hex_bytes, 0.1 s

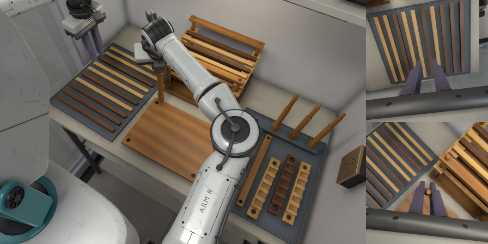R -55 637 579, -5 91 42, 99 0 11, 13. L -279 657 660, 0 100 0, -54 0 -84, 25. Base. Camera 846, 3 86 51, 100 -4 0

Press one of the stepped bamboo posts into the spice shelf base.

80F7BF835800800800FFA800800800800800800CEE800800800
